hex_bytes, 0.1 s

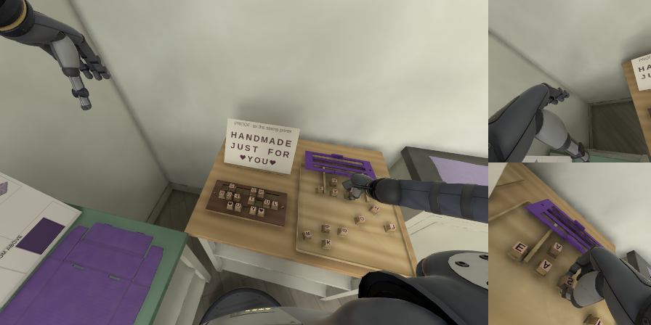R 405 633 369, 0 100 0, 21 0 98, 5, tips 15 32 124, 16 61 125, 6 44 73, -10 40 65, -21 39 59. L -300 191 357, 0 100 0, 21 0 -98, 96, tips 15 12 123, 21 -106 124, 4 -106 125, -13 -107 122, -28 -104 102. Base. Camera 665, 0 77 64, 100 0 0

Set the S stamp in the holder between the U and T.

8177FE7588028017C8FFF8008008008008008008018027F08008007F1800800800800800800800800800000800800800800800800800800800800800800800800800800800800
